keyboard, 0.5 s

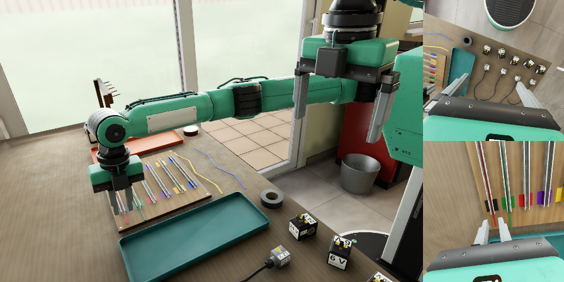R -237 431 500, -5 100 -4, 87 6 48, 22. L 180 173 380, 0 100 0, 62 0 -78, 110. Camera 476, -2 46 89, 100 5 0

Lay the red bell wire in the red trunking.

R> d1 f16 w1 x8
